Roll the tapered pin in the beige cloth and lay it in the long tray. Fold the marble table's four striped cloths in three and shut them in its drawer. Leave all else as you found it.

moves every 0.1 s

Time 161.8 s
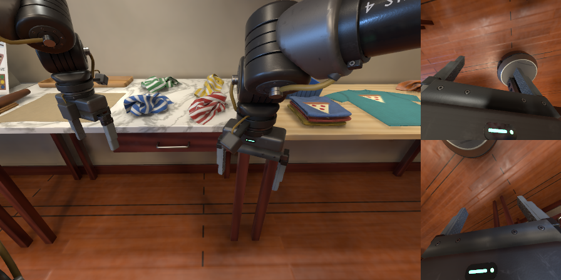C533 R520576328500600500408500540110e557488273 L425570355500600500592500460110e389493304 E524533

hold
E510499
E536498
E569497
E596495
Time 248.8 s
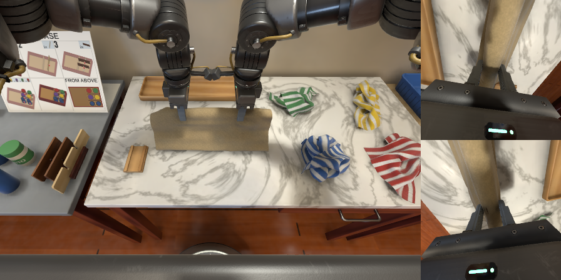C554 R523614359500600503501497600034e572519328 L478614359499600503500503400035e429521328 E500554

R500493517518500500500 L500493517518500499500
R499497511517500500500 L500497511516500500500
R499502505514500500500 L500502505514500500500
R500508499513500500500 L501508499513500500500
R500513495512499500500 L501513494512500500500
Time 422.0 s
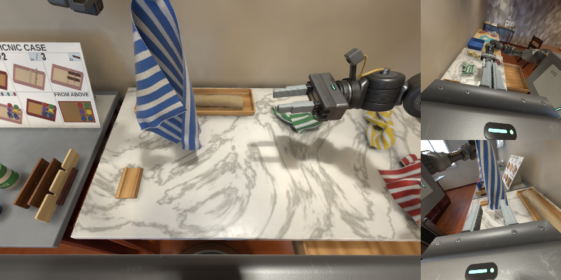C554 R538577335401514500500500600040e641584282 L480524337598518500500500400002e367546303 E500554

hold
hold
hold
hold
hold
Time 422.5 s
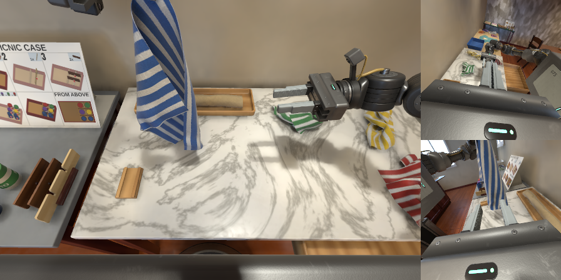C554 R538577335401514500500500600040e641584282 L480524337598518500500500400002e367546303 E500554

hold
R494500498 L500500500497500500500
R488500495500499501500 L500500500493500500500
R481500493 L500500500489499500500
R477499493500500501497 L500500499487499500500
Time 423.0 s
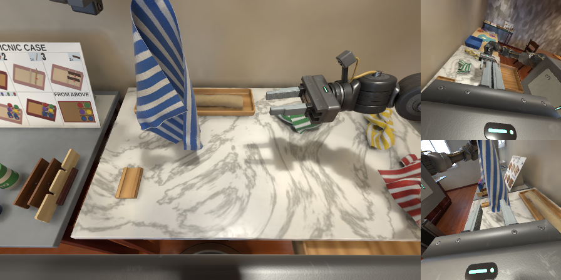C554 R532577333401513499499500600040e639586284 L480524337598518499501488401002e367547304 E500554

R475499492 L500500499485500499500
R475499491500500502500 L500500500485500499500
R475499491 L500500500485500500500
R475500491500500502500 L500499500485500500500
R475499491 L500499500485500500500
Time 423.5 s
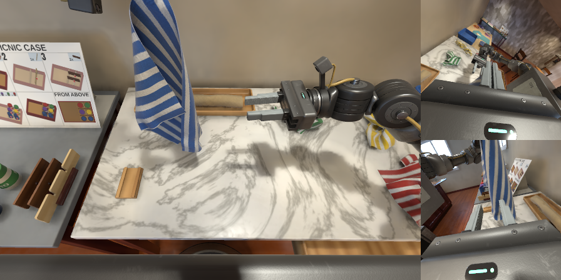C554 R520576329401510499499500600037e633592289 L480524337599516495501464407002e368548305 E500554

R476499492500500501500 L500500499486500500500
R480499493 L500500499488500500500
R485500494500500501500 L500500500491500500500
R492500497 L501499500495500500500
hold
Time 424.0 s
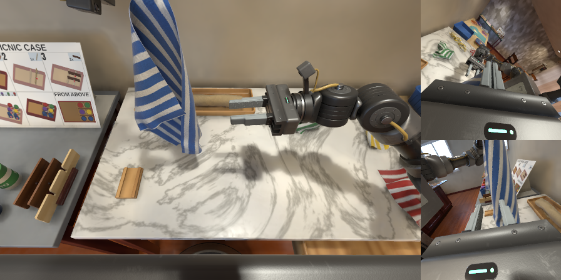C554 R510576325400509499499500600037e627595293 L480524337599515492501448415002e370550306 E500554

hold
hold
hold
hold
hold
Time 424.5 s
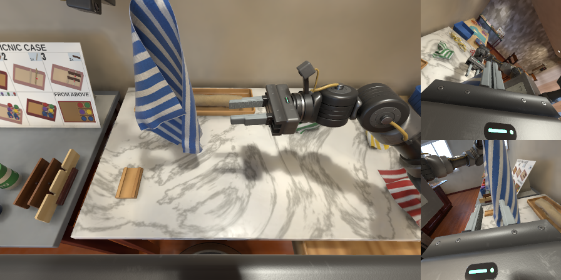C554 R510576325400509499499500600037e627595293 L480524337599515492501447415002e370550306 E500554

L500500500
hold
hold
hold
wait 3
R494500497
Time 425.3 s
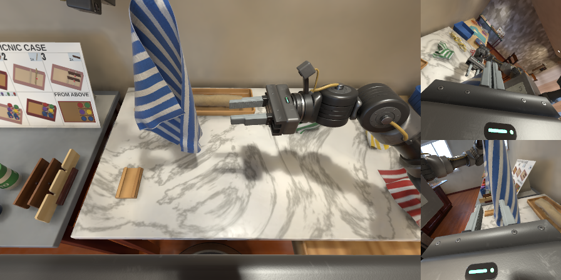C554 R510576325400509499499500600037e627595293 L480524337599515492501447415002e370550306 E500554

R488499494
R483499491
R481499490500500500497
R480499489
R480499490
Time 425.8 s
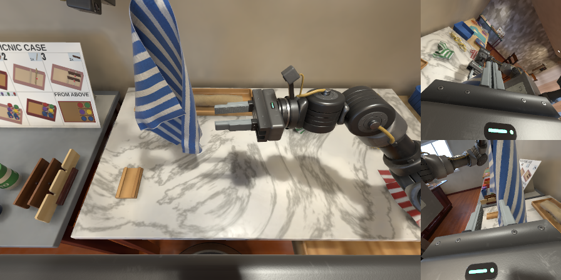C554 R501576321400509499499500600034e621598297 L480524337599515492501447415002e370550306 E500554

R481499492
R483499494
R485499496
R486500498
R487500499501501500500
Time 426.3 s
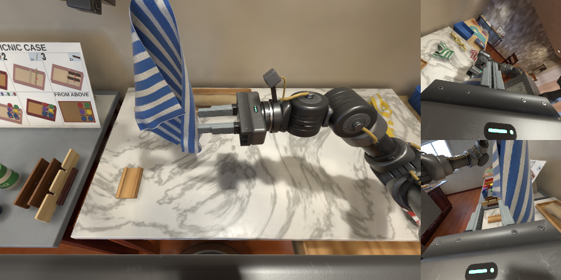C554 R492576318400509499499500600034e613601301 L480524337599515492501447415002e370550306 E500554

R487500500
R490500502500500500500
R493501504
R496500507
R498500508
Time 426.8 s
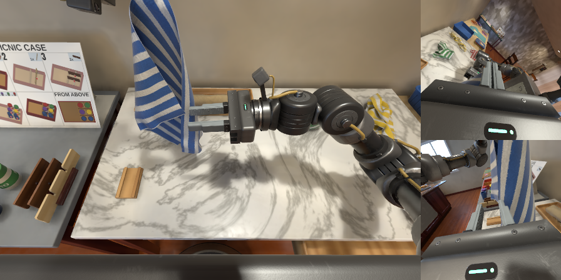C554 R488576321400509499499500600034e608602304 L480524337599515492501447415002e370550306 E500554

R500500509
R500500509
R499499508
R497499507
R495500505
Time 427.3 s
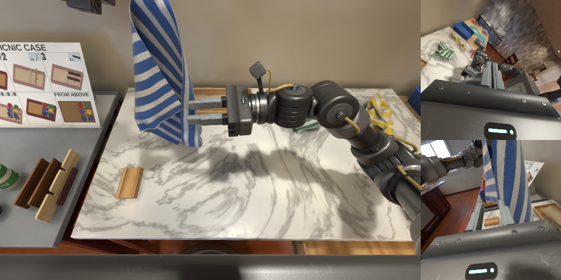C554 R487576324400509499499500600034e607601305 L480524337599515492501447415002e370550306 E500554

R493500502
R492500500
R491500500
R491500500
R491500500
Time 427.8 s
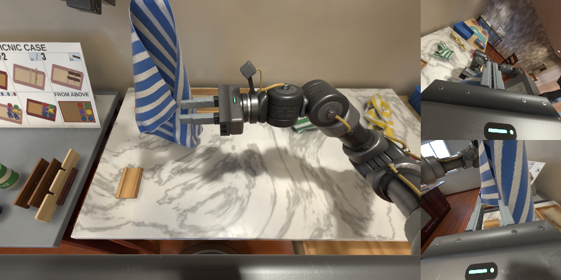C554 R483576325400509499499500600034e603601307 L480524337599515492501447415002e370550306 E500554

R491500500
R492499501
R495499501
R498500500
hold
